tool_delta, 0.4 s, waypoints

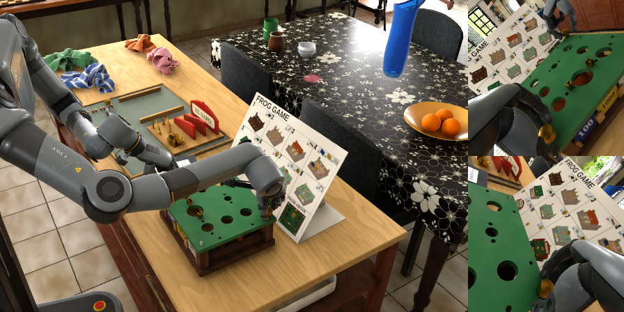R 85 851 943, 0 100 -1, 31 1 95, 32, tips 17 22 124, 26 71 124, 6 71 125, -13 40 67. L -211 850 1054, 0 100 -1, -97 0 -25, 32, tips 16 -23 124, 26 -71 124, 6 -71 124, -13 -40 67. Base. Camera 983, 0 58 82, 100 1 0

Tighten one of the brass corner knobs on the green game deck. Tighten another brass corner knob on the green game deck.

R499501497498501456500t500500500i500499500m500501500r500500500 L500499500500499458501t500500500i500499500m500500500r500500500 B500500500
